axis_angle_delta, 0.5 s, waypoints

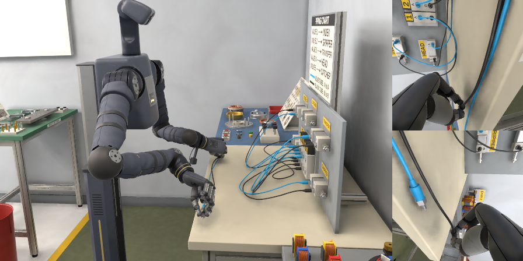R 354 -382 45, 5 -77 -64, 100 0 7, 1, tips 13 36 124, 16 58 126, 7 45 65, -10 42 57, -22 41 52. L 377 237 21, 13 76 -64, -99 11 -7, 2, tips 9 -31 126, 17 -52 126, 6 -44 65, -10 -42 58, -22 -41 52. Base. Camera 473 -1475 604, -12 96 -26, 99 11 -3

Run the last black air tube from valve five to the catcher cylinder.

right position: 0.0 0.0 0.0; gripper: 0.0; thumb: 0.2 0.8 -0.3; index: 0.1 -0.8 -0.3; middle: 0.0 0.0 0.0; ring: 0.0 0.1 -0.1; little: 0.1 -0.1 0.1
left position: 0.0 0.0 -1.1; rotation: -0.81 -0.58 0.08 0.5; gripper: 0.0; thumb: 0.7 -1.9 -0.4; index: 0.2 1.1 -0.4; middle: 0.0 0.0 0.0; ring: 0.0 0.0 -0.1; little: 0.0 0.0 0.0
